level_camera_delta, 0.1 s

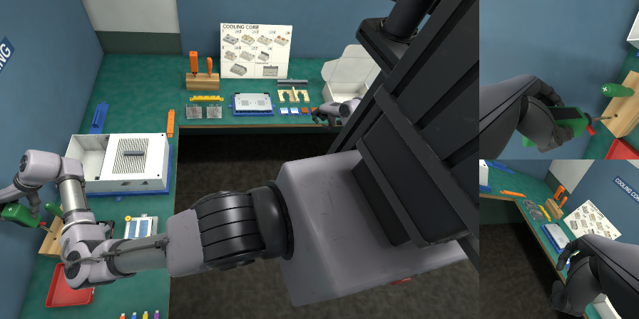R 400 785 696, 0 100 0, -56 0 83, 8, tips 16 30 109, 22 63 110, 5 44 74, -11 40 66, -27 38 59. L -586 785 279, -7 85 -52, 98 -5 -20, 35, tips 19 -22 124, 23 -73 126, 5 -71 126, -13 -69 121, -32 -65 109. Base. Camera 1067, 7 84 54, 100 -8 0

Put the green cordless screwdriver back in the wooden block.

R500500500500500500499t500500500i500499500m500500500r500500500l500500500 L489519493500500500485t505448473i497534487m500516494r500506498l500502500 B500500500
